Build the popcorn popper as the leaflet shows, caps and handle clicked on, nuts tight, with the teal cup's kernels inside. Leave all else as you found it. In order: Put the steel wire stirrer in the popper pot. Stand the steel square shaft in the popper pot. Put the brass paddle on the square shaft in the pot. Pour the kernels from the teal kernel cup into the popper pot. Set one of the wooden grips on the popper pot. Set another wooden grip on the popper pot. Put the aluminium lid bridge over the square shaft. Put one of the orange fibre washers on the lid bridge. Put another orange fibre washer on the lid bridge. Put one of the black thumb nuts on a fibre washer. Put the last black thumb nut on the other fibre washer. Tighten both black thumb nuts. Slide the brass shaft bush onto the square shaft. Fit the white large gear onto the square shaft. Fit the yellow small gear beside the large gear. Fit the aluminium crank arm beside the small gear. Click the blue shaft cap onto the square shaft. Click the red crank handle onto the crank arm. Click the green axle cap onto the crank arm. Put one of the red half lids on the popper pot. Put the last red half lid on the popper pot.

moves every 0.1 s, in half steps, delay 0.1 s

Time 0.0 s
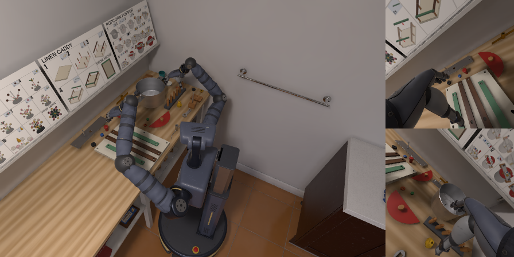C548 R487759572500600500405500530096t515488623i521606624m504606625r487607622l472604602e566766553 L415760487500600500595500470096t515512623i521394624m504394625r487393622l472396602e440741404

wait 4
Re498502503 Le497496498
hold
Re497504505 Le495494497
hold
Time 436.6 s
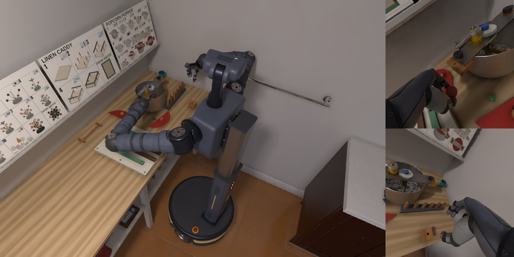C548 R517744578499600500456500590045t515517624i524577625m506577625r490540566l479539559e604707585 L433788530512598519576503435007t515469624i515439625m507455562r490457556l478458551e425738426

L496532495526492476500
L495536497526490476500
L498542496524492480500
L498546496521494485500e515534472
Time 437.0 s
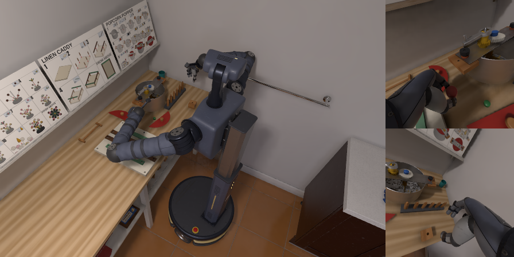C548 R517744578500600500456500590045t515517624i524577625m506577625r490540566l479539559e604707585 L433794530525590535580501440007t515469624i515439625m507455562r490457556l478458551e427744419

L498548499516496489500
L498546499510496492500
L498534499505498496500
L500522500
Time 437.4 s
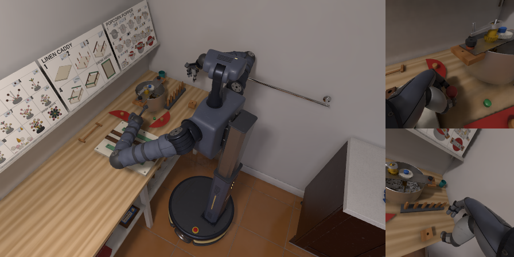C548 R517744578500600500456500590045t515517624i524577625m506577625r490540566l479539559e604707585 L433804530530584545582501443007t515469624i515439625m507455562r490457556l478458551e430751415

hold
L501504498
hold
L500500500
hold
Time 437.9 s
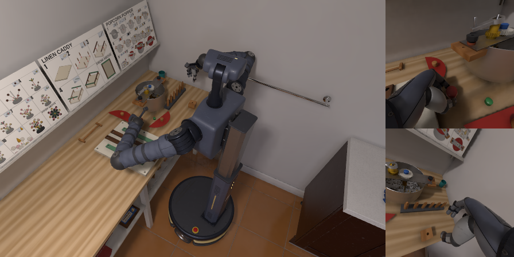C548 R517744578500600500456500590045t515517624i524577625m506577625r490540566l479539559e604707585 L433806530530584545582501443007t515469624i515439625m507455562r490457556l478458551e431753414

L500504500
L500508500
L500508500
L500508500
hold
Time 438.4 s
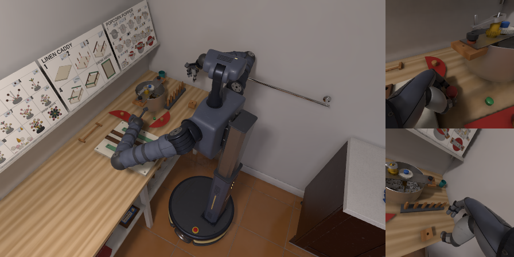C548 R517744578500600500456500590045t515517624i524577625m506577625r490540566l479539559e604707585 L433807530530584545582501443007t515469624i515439625m507455562r490457556l478458551e431754415

Lt501488496i502512496
Lt500496499i500504499
Lt500501500i500499500
Lt500502500i500498500
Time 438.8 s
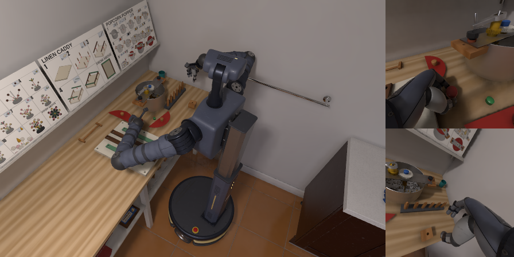C548 R517744578500600500456500590045t515517624i524577625m506577625r490540566l479539559e604707585 L433808530530584545582501443008t515470624i515439625m507455562r490457556l478458551e431754415

Lt500503500i500497500
Lt500504500i500496500
Lt500509500i500490500m500501505r500502504l500502504
Lm500501506l500501503
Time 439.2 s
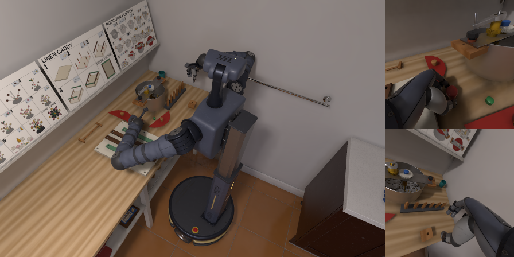C548 R517744578500600500456500590045t515517624i524577625m506577625r490540566l479539559e604707585 L433808530530584545582501443014t515474624i515434625m507455563r490457556l478458551e431754415

Li500494500m499500507r500502507l501502506
Lm499500506r500501504l500500503
Lm500500505r500500504l500500503
Lr500500502l500500502
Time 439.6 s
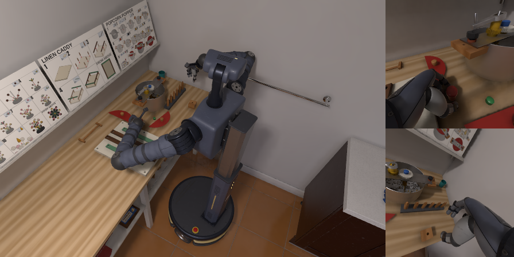C548 R517744578500600500456500590045t515517624i524577625m506577625r490540566l479539559e604707585 L433808530530584545582501443024t515481624i515426625m506456571r490459563l478460557e431754415

Lm500500502r500500502
Lr500500502
Ll501500501
R498500499 L500498500
R488496493 L500484500l500501501
R473490483500502500500t500504500i500496500m500496500 L500466500r500501500l500501501
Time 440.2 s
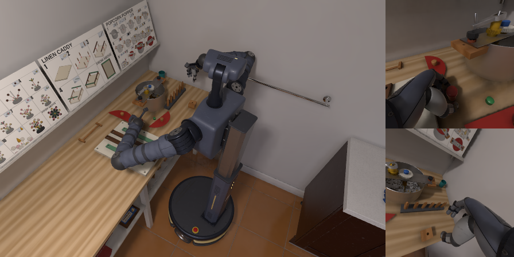C548 R517744578500600500456500590045t515517624i524577625m506577625r490540566l479539559e604707585 L433808530530584545582501443025t515481624i515426625m506456574r490459566l479460559e431754415

R453488473500504500500t500505500i500495500m500495500 L499446497e485470493
R437492466500506500500i500495500m500495500 L497432489e481460488
R420494455500506500500t500503500i500498500m500499500 L496420469496500502500e481450474
R412498448500508500500t501512498i499494499m500495499r500501498l500500499 L494414449491500506500
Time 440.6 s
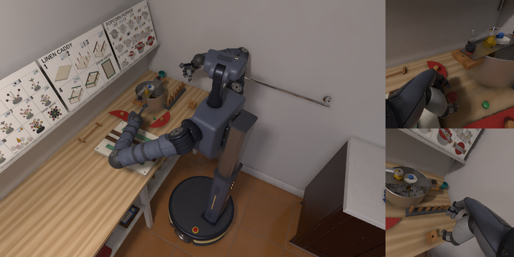C548 R506742572499600499459500591035t515522624i524571625m506572625r490540566l479539559e583699589 L433795529530584545582501443025t515481624i515426625m506456574r490460566l479461560e428746411

R410510447500508500500t500502500i500498500m500498500r500501500l500500501 L493414435488500509500
R414524449500506500500t500509498i500495499m500494499r500500499l500500499 L493418428486502508500
R417538451500506500500t499495501i500502501m500502501r500500501l500500501e382490481 L491418426486502508500
R416546453502506501500e385502476 L491416426486500508500
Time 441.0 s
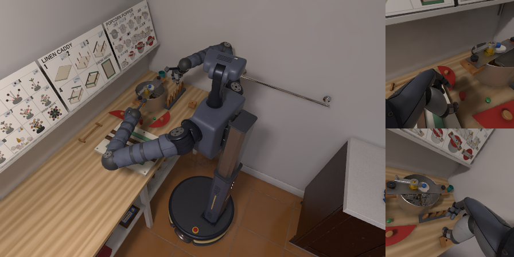C548 R487746561500600499464501593023t515529623i524567625m506567625r490540565l479539559e556696588 L431777514525589538582501443025t515481624i515426625m506456574r490460566l479461560e426733400

R414548452502506501500i500503500r500500501e389514471 L491418426485500509500
R414548449500508500500e391520463 L491418426485502509500
R416550450499508502500e398522456 L491418426486502508500
R414550452499506502500e406526451 L492418425486500508500
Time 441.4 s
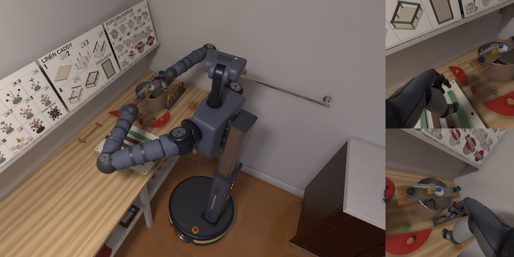C548 R468756550501600500469500595032t515523624i523570625m506571626r490540566l478539560e532699580 L429760498518594528582501443025t515481624i515426625m506456574r490460566l479461560e427722389

R414548452502506501500e408528443 L493420428486500508500
R416548450502506501500e412530437 L493424432486502508500
R414548452499506502500 L490436435486502508500
R416552453499506502500 L492452436489500507500
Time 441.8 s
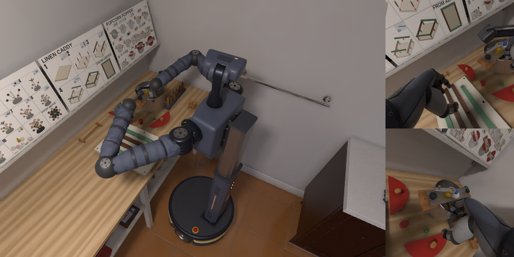C548 R450767540501600500474500597032t515523624i523570625m506571626r490540566l478539560e514706567 L427744483512597519582501442025t515481624i515426625m506456574r490460566l479461560e432714379

R426560459499506502500 L492476429488500509500
R441568466501506503500 L490496417485500509500
R461572479e470544458 L490506417485500509500
R481574488e484536473 L492510425485500509500
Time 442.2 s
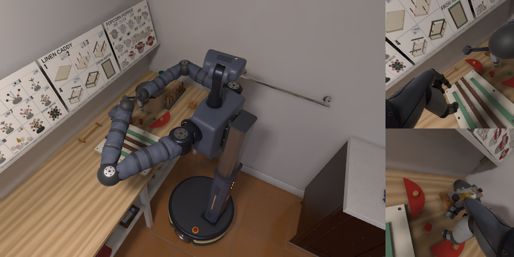C548 R435780532500600500479500598032t515523624i523570625m506571626r490540566l478539560e503716554 L424740466506599510582501443025t515481624i515426625m506456574r490460566l479461560e440713367

R494566499500500500500e494536487 L495514440486502508500
R498552503e498544492 L497516456490502505500
R500540504e502540497 L496516472493500503500
R500524504m500501500e504530500 L498514485
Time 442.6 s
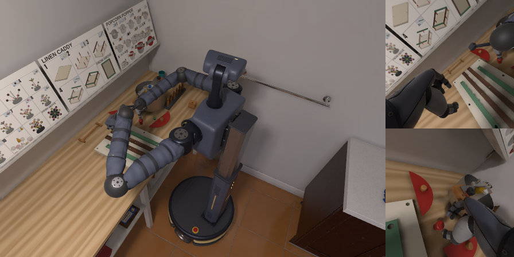C548 R433793530500600500479500598032t515523624i523570625m506570625r490540566l478539560e502724551 L423743453501600502581500442025t515481624i515426625m506456574r490460566l479461560e447713359

R502512504e503518502
Re502504504
hold
hold
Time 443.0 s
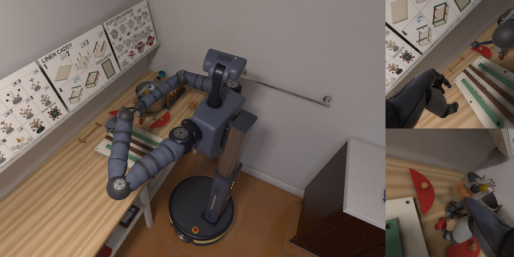C548 R434796531500600500479500598032t515523624i523570625m506571626r490540566l478539560e502726552 L423744452500600501581500442025t515481624i515426625m506456574r490460566l479461560e448713358

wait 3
R501500503
hold
hold
R501510503t500498500i500503500m500503499
R501522503e502526497
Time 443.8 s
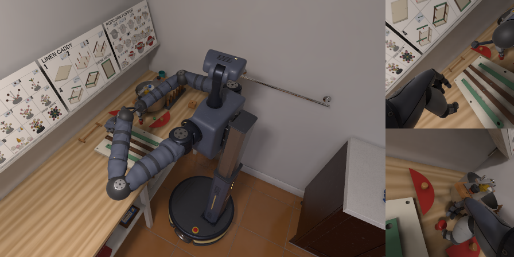C548 R433796531500600500478500598032t515523624i523570625m506570625r490540566l478539560e502726552 L423744452500600501582500442025t515481624i515426625m506456574r490460566l479461560e448713358

R502534501m500504500e507542497
R500540500m500502500e509550494
R500538500m500500501e509546494
R500532500t501503500i500497500m500497500e509540494
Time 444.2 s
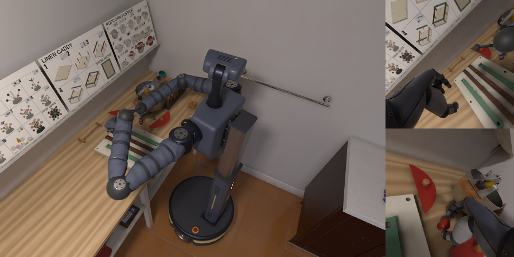C548 R433803531500600500479500598037t514521624i523573625m506574625r490540566l478539560e504736551 L423744452500600501582500442025t515481624i515426625m506456574r490460566l479461560e448713358

R501524498i500496500m500496500e509536494
R500516500t501504499i500499500m500499499e508524495
Rt501510498i500497500m500496499r500500498l501500498
Rt500503500i500499500m500499500r500499500l501500500
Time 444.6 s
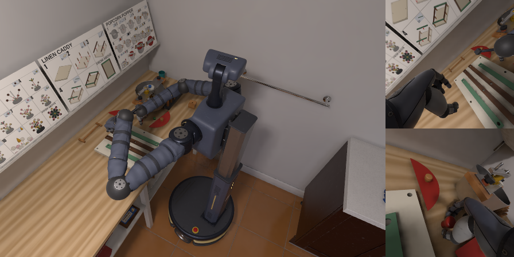C548 R433808531500600500479500598030t515525624i523570625m506571625r490540566l478539560e505741550 L423744452500600501582500442025t515481624i515426625m506456574r490460566l479461560e448713358

Rt500508498i500495499m500496499r500500498l500500498
Rt499500501i500496500m500497501r500500501l500500501
Rt499500501m500497501
Rt500499501i500497501m500497501
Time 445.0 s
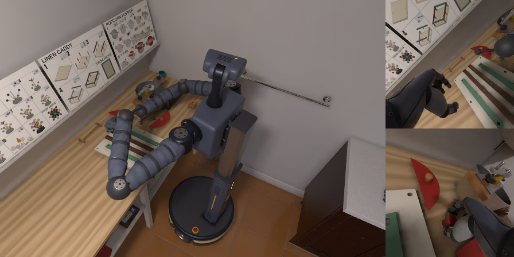C548 R433808531500600500479500598020t515531624i523566625m506567625r490540565l479539559e505741550 L423744452500600501582500442025t515481624i515426625m506456574r490460566l479461560e448713358

Rt500503500i500496500m500495500
Ri500495500m500495500
Rt500503500i500495500m500495500
Rt500503499i500499499m500498499
